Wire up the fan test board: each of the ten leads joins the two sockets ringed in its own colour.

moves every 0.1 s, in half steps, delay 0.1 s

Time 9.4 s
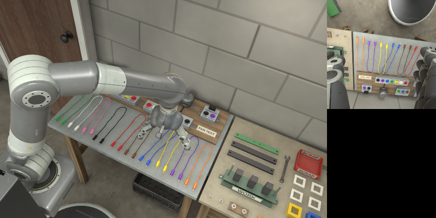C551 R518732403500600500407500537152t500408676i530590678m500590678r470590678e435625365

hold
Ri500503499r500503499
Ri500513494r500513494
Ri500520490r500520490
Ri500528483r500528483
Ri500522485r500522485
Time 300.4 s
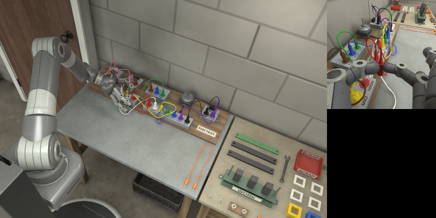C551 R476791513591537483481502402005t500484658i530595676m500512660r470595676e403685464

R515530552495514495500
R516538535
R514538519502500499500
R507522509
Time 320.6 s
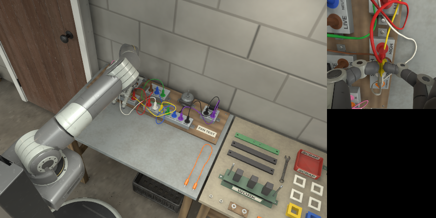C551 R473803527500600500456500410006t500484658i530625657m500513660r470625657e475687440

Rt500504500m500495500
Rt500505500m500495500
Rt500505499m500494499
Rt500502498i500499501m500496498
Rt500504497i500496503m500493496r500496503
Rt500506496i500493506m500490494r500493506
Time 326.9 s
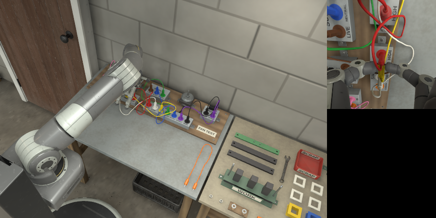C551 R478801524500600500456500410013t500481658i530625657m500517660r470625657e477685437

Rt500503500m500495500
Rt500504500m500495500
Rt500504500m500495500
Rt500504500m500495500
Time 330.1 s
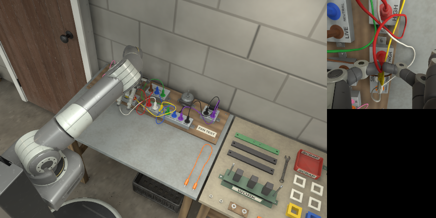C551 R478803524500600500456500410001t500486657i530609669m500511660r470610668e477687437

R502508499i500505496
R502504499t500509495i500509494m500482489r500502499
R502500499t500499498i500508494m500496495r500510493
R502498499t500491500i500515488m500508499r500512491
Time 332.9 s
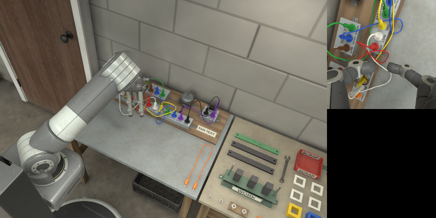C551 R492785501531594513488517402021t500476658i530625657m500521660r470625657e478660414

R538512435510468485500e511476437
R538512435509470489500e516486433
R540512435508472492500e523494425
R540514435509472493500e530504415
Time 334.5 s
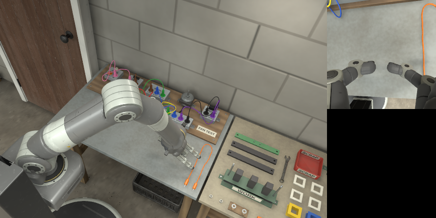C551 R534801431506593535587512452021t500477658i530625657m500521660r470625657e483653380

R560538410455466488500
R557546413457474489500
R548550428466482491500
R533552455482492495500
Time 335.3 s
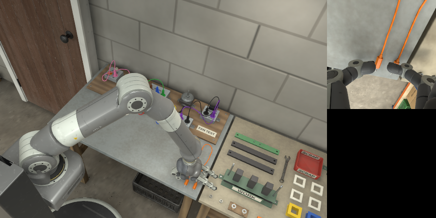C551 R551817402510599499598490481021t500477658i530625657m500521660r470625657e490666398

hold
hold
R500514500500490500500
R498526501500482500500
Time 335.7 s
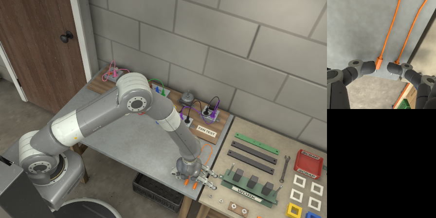C551 R551817403510599498598489481021t500477658i530625657m500521660r470625657e490666398

R498526499500486500500
R500518500
R500510500500500500500
R500506500
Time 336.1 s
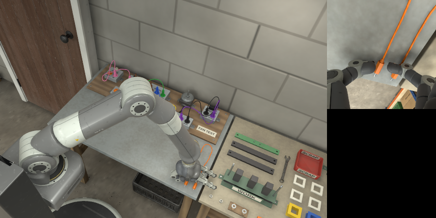C551 R551822403511599499599489490021t500477658i530625657m500521660r470625657e492670397

hold
hold
hold
Rt500505500m500495500
hold
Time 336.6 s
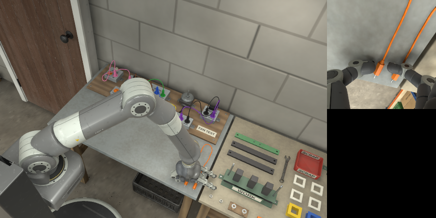C551 R551823403510599499599490490021t500477658i530625657m500521660r470625657e492670397

Rm500495500
Rt500504500m500495500
Rt500503500m500495500
Rt500503500m500495500
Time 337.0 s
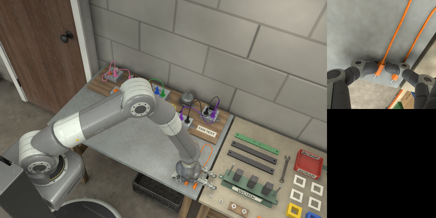C551 R551823403510599499599490490011t500481658i530625657m500516660r470625657e492670397

Rt500500499i500499501m500498499
Rt500503497i500495505m500493496r500495504
Rt500507495i500493506m500488492r500493506
Ri500493506m500488493r500493506
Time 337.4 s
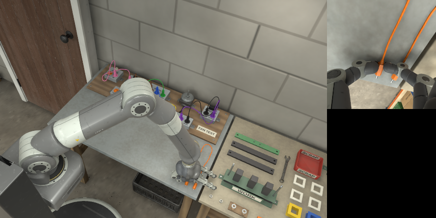C551 R551823403510599499599490490007t500482658i530624658m500513660r470624658e492670397

Rt500509496i500492506m500487493r500492506
Ri500492506r500492506
Ri500492506r500492506
Ri500492505r500492505
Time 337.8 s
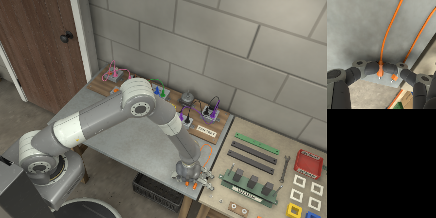C551 R551823403510599499599490490005t500484657i530614665m500512660r470614665e492670397

Ri500492505m500486492r500492505
R498496501i500493504r500492505
R498488501i500493504r500492504
R500482500
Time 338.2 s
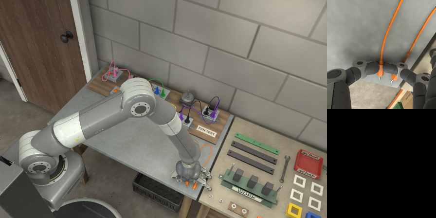C551 R551823403510599499599490490005t500484658i530605671m500512660r470605672e492670397

R500478500i500495502r500496502
R498462501i500496502r500496502
R496432501
R495402504i500496502
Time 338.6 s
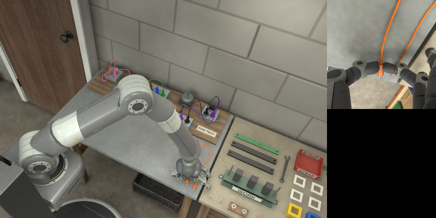C551 R551817403510599499599490490005t500484658i530598675m500512660r470598675e490666397

R491382505501502502500
R488372508503502503500
R486368508
R482368509503502503500
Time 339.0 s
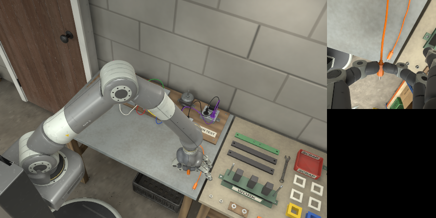C551 R549793404510599500599490489005t500484658i530595676m500512660r470596676e477650394

R480368512503504503500
R481370514503504503500
R479370514503502503500
R473372516503502503500
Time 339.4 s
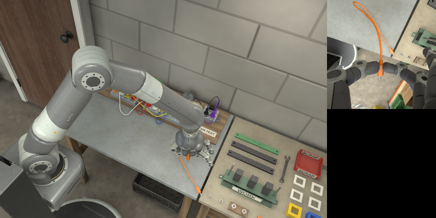C551 R545764406510600503599491486005t500484658i530595677m500512660r470596676e461636391

R463374523503504503500
R449382531503504503500
R435392541505502503500
R422406547505502505500
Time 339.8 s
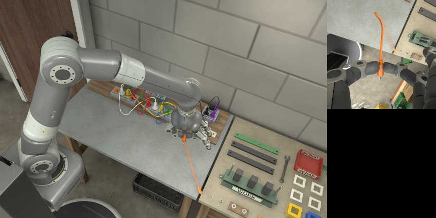C551 R537737411509599505598492484005t500484658i530595677m500512660r470596676e443627386

R411418554504504505500
R404430558503504503500
R399440562503504503500
R394446565505502505500
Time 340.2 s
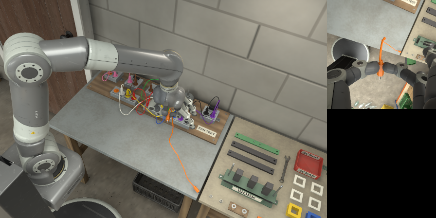C551 R518718422508599508598494481005t500484658i530595677m500512660r470596676e425622380

R392454566505502505500
R390462566503502503500
R388466567503504503500
R388470567505504505500e454500478
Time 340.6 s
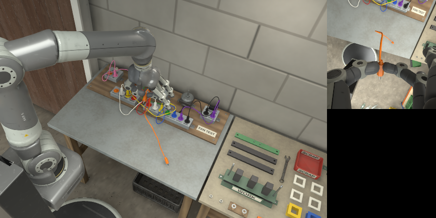C551 R495708437507599511598496479005t500484658i530595677m500512660r470596676e411620373

R388472567e460502482
R388476567503502503500
R387480569503502503500
R388482569505502503500
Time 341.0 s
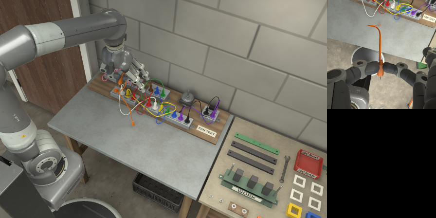C551 R470702451506599514597498476005t500484658i530595677m500512660r470596676e402621368

R388484567505502503500
R396488560
R413492552503500503500
R442496537
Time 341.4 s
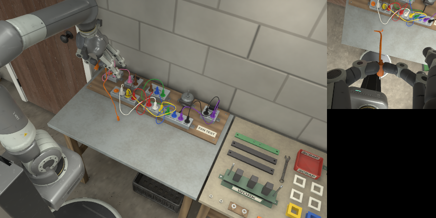C551 R446698466505599516597499475005t500484658i530595677m500512660r470596676e399621367

R475496515
hold
hold
hold
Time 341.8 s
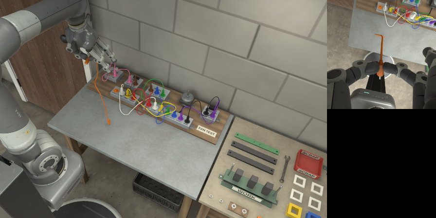C551 R438697471504599517597500475005t500484658i530595677m500512660r470596676e400621367

hold
hold
R502500499
hold
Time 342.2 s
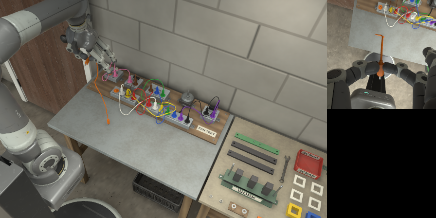C551 R438698471504598517597500475005t500484658i530595677m500512660r470596676e400621367

hold
R500500500
hold
R501502502
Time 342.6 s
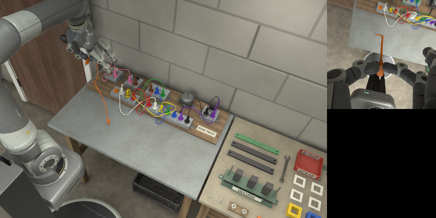C551 R439698471504598517597500475005t500484658i530595677m500512660r470596676e400621367

R500508515501498502500
R499516534501496504500
R500530558510494506500
R499542577518492505500
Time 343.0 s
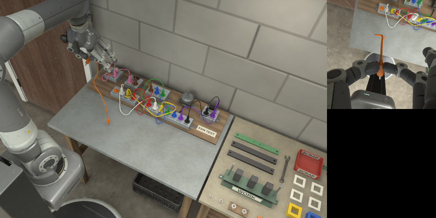C551 R438699474502598517597502476005t500484658i530595677m500512660r470596676e403620370

R496548588526494505500
R494552597533496505500
R494552597535500505500
R495550593536504502500
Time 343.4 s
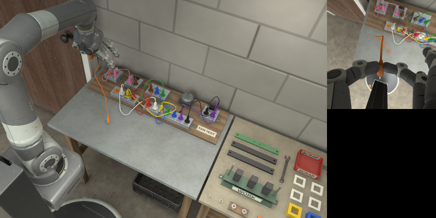C551 R438710493497594533598509482005t500484658i530595677m500512660r470596676e411620379

R495546587535508500500
R494546581535510500500
R495544578534510501500
R496542576531512500500
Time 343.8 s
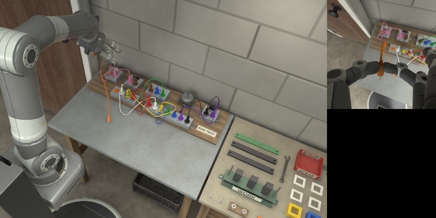C551 R437720513498583555597515480005t500484658i530595677m500512660r470596676e418622388

R496536566527514499500
R493530556522512498500
R493526550520510497500
R495526543517510495500t500507497m500485491r500499500
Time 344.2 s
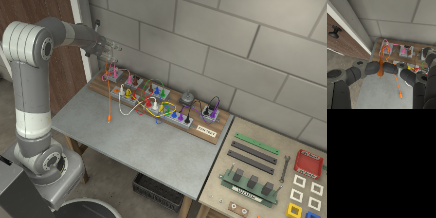C551 R436728529504572569595519475005t500484658i530595677m500512660r470596676e423624399

R496526538515510496500
R496526537513510496500
R499532542515512496500
R496550559521518492500e482536582
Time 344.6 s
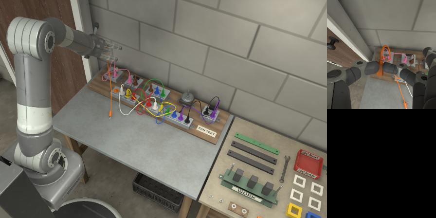C551 R435734538511564576594519471005t500483658i530595677m500512660r470595676e420628409

R495570572523522487500
R493584573522524483500
R494586568522526481500
R495586557519524478500
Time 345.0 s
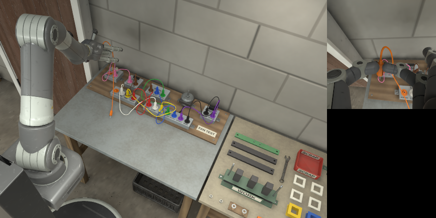C551 R435748553527551582590517460005t500483658i530595677m500512660r470595676e415639430

R497588549516524477500
R497590540515522479500
R497590534513522480500
R498590530512522478500
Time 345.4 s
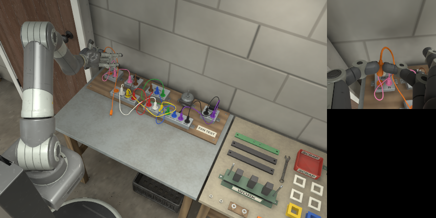C551 R435767564547535581584509447005t500483658i530595677m500512660r470595676e404661452

R498596523512518478500
R499602519511516480500
R503592512509512487500
R504572505
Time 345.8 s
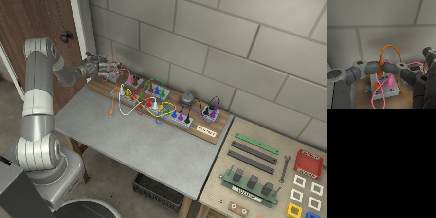C551 R435787569563520575577501436005t500483658i530595677m500512660r470595676e394690465

R502542501
R502516499
hold
hold
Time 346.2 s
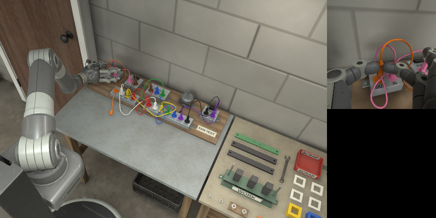C551 R435798570565517574575500434005t500483658i530595677m500512660r470595676e393702467

R500510500
R498520499
R499524498
R500520500
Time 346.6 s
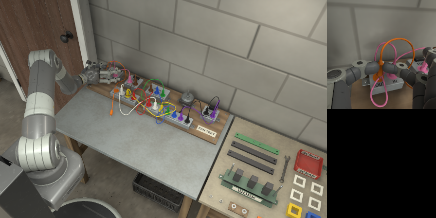C551 R435800570565517574575500434005t500483658i530595677m500512660r470595676e393704468

R506514498
R509508495
R516502491
R520500490
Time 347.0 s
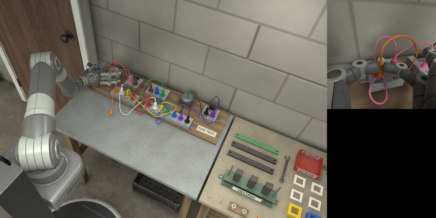C551 R436803570565517574575500434005t500483658i530595677m500512660r470595676e393706468

R524498489
R523500487
R525500487
R526498489
